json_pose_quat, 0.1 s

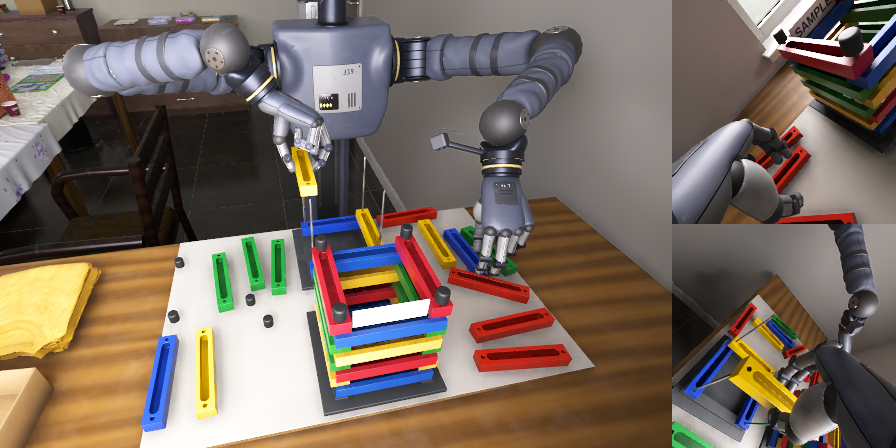R 446 -132 235, 21 0 -98, 0 100 0, 23, tips 15 27 124, 24 65 125, 6 65 125, -10 42 56, -22 42 51. L 639 143 130, 0 0 -100, -96 27 0, 42, tips 15 -18 124, 23 -74 126, 7 -75 126, -10 -40 66, -21 -39 60. Base. Camera 1057 -193 564, -78 15 -61, 20 98 0
{"right": {"position": [0.446, -0.132, 0.235], "rotation": [0.106, 0.000, 0.994, 0.001], "gripper": 0.023, "thumb": [0.015, 0.027, 0.124], "index": [0.024, 0.065, 0.125], "middle": [0.006, 0.065, 0.125], "ring": [-0.010, 0.042, 0.056], "little": [-0.022, 0.042, 0.051]}, "left": {"position": [0.639, 0.143, 0.130], "rotation": [0.001, -0.606, 0.795, -0.002], "gripper": 0.042, "thumb": [0.015, -0.018, 0.124], "index": [0.023, -0.074, 0.126], "middle": [0.007, -0.075, 0.126], "ring": [-0.010, -0.040, 0.066], "little": [-0.021, -0.039, 0.060]}, "base": [0.000, 0.000, 0.000]}

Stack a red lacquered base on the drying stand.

{"right": {"position": [0.443, -0.130, 0.233], "rotation": [0.105, 0.000, 0.995, 0.003], "gripper": 0.008, "thumb": [0.018, 0.050, 0.116], "index": [0.022, 0.052, 0.121], "middle": [0.006, 0.054, 0.121], "ring": [-0.011, 0.042, 0.056], "little": [-0.021, 0.041, 0.051]}, "left": {"position": [0.673, 0.166, 0.102], "rotation": [0.001, -0.667, 0.745, -0.001], "middle": [0.007, -0.076, 0.126]}}
